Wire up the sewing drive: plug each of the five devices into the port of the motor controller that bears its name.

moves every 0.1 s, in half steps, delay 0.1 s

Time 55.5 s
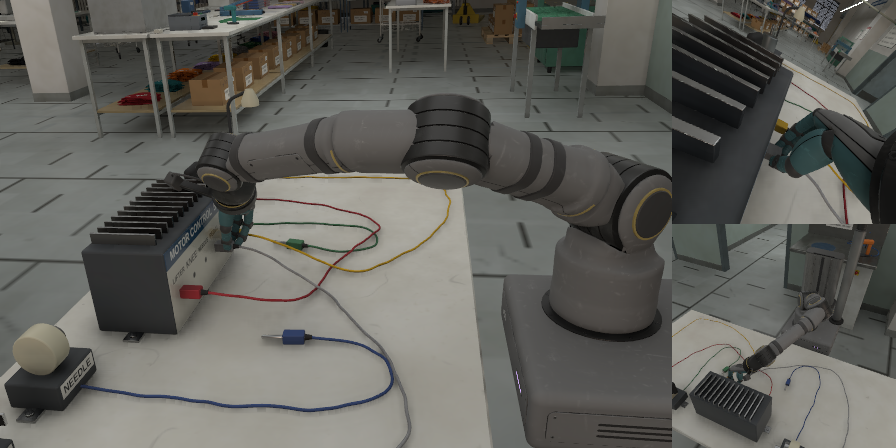C524 R453605475470595510533501595010t511527604i515551606m503549605e529546407

Rt502516494i502487495m500495498
hold
Rt502517494
Ri500488496
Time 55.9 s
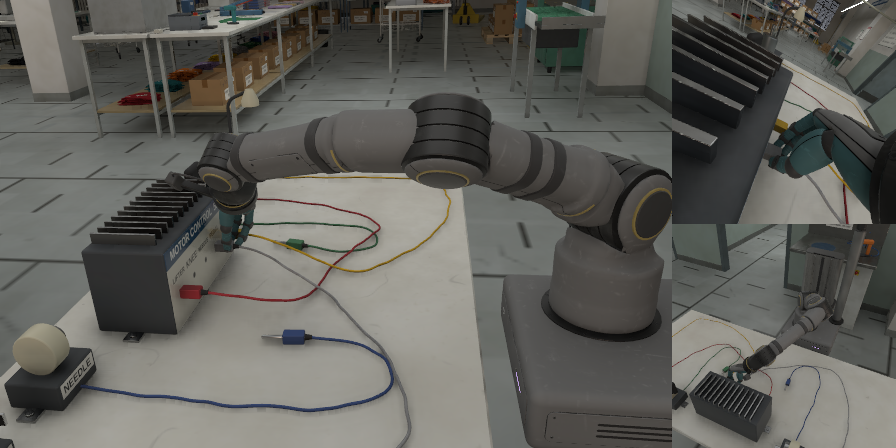C524 R454605475470595510533501595010t511527604i518550606m503548605e529546407

hold
Rt503519493i499487495
R502498502
Rm501495498
Rt503520493i499486495
Ri499485494m501493497
Rt503523491i499483493
hold
Rm500493497
Rt502512496i499491497m500496498
Rt500501500i499500500m500501500
Rt500499500i500501500
Rt500499500i500502500m500502500
Rt500499500i500502500m500502500
Rt500498500i500503500m500503500
Rt501492499i500509499m500509500
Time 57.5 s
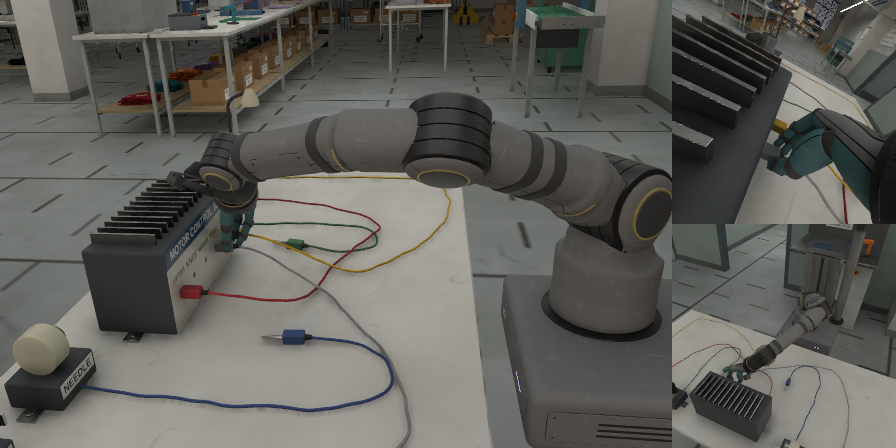C524 R454604475470595510533501595016t512523605i518553606m504551605e529546407

Ri500508499m500509500
Rt501497500i500505499
hold
R502494502
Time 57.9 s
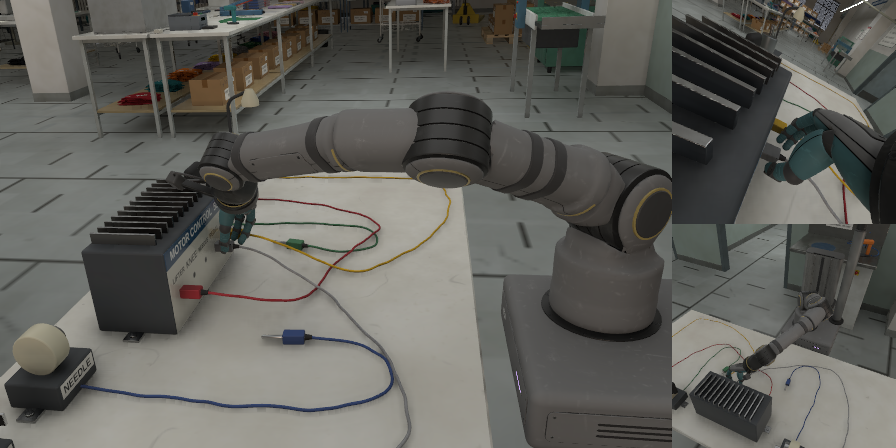C524 R454604475470595510533501595029t512518604i518560605m504560605e529546407

R506488502
R516476503
R531466508e522464492
R550468522500502500500e528456494
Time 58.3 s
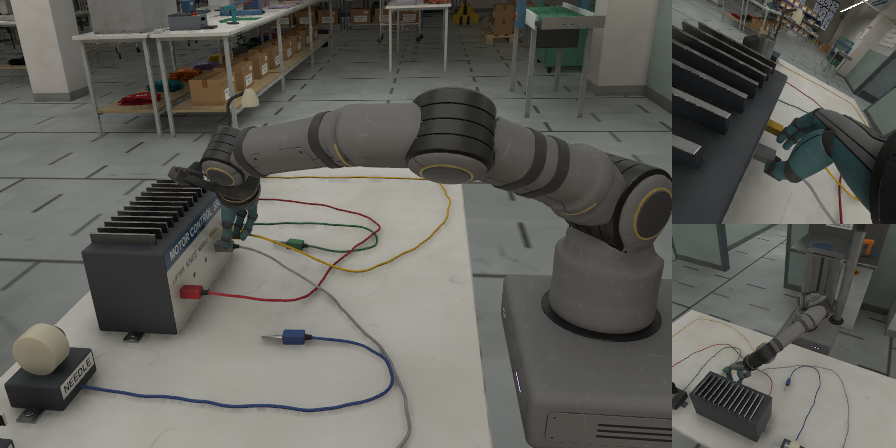C524 R455602475470595510532501595029t513518604i518560605m504560605e530545406

R569484541500504500500
R580502556500506500500
R587516564500508498500
R587522564500510498500
